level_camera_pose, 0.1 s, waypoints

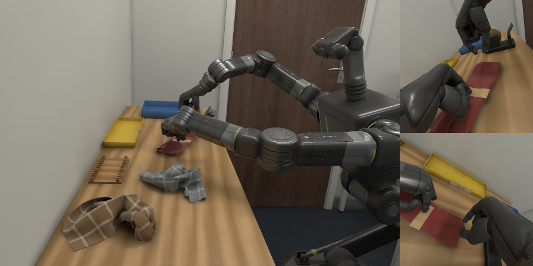R -30 348 1235, -4 100 -1, -98 -4 21, 5, tips 15 32 124, 16 61 126, 7 43 74, -10 40 66, -21 39 59. L -59 407 1136, 3 88 47, 48 40 -79, 0, tips 21 -44 80, 17 -49 125, 6 -44 75, -10 -40 66, -22 -38 60. Base. Camera 1231, 2 32 95, 100 -6 0
R493587559496600499402496521005t500500500i500500500m500500500r500500500l500500500 L485602534503588547548540421000t500500500i500500500m500500500r500500500l500500500 B500500500

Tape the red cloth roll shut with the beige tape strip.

R493587559496600499402496521006t500499501m500500499l499500500 L487600533503589546547539421000t501499501i499500500m500501501 B501499500
